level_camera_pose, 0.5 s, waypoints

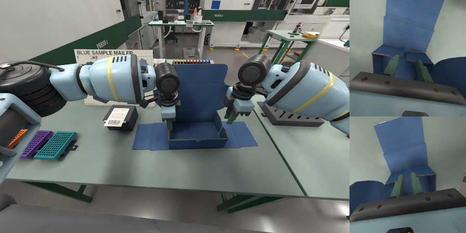R 225 357 331, -2 100 0, 3 1 -100, 20. L -21 377 330, 2 100 5, -4 -5 100, 46. Base. Head 5 46. Camera 461, 0 72 70, 100 0 0
R556589333498600500503501400020 L495594332502600505496495600046 B500500500 E500500

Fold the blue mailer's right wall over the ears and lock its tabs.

R554600333499600500503501400020 L494597332501600504496496600048
